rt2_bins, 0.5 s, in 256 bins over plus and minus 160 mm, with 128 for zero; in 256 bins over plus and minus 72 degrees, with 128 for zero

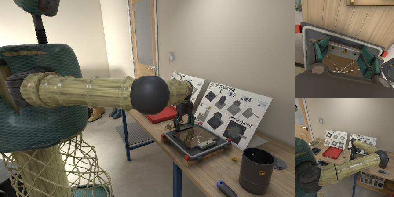R 757 -22 77, 0 1 -100, 92 39 0, 90. Base. Camera 522 -894 568, 3 94 -33, 100 -5 -6

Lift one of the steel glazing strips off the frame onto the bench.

0 130 130 145 128 128 128 64 128 128 128
